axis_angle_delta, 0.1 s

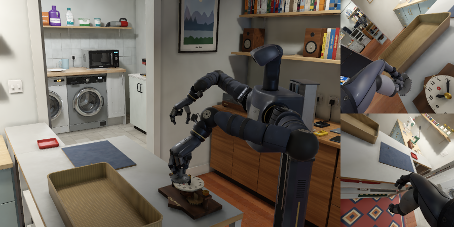R 436 -242 193, 0 0 -100, 100 0 0, 52, tips 15 13 125, 24 80 125, 7 80 126, -10 40 66, -22 39 60. L 499 360 183, 0 0 -100, -97 -26 0, 5, tips 15 -34 124, 23 -51 125, 7 -58 125, -10 -42 56, -22 -42 51. Base. Camera 610 1397 666, -7 -97 -25, -100 7 1

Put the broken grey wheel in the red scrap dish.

right position: 0.0 0.0 0.0; gripper: 5.2; thumb: 0.0 0.1 0.0; index: 0.0 0.0 0.0; middle: 0.0 0.0 0.0; ring: 0.0 0.0 0.0; little: 0.0 0.0 0.0
left position: 0.0 0.0 0.0; gripper: 0.0; thumb: 0.0 -0.7 -0.2; index: 0.0 0.1 0.0; middle: -0.1 0.6 -0.3; ring: 0.0 0.1 0.0; little: 0.0 0.0 0.0
base: 0.0 0.0 -7.0
